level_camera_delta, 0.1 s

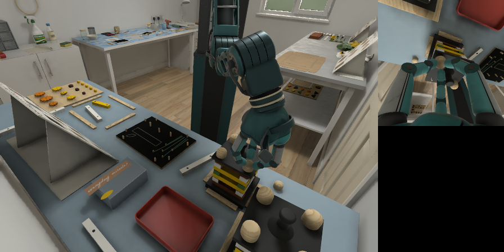R 158 334 334, -2 99 13, -67 -11 73, 17, tips 0 -17 153, 14 8 152, -14 8 152. Base. Camera 501, 2 58 81, 100 -3 0

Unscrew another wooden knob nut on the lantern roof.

R501500500499548506499t500501500i500500500m500500501 B500500500
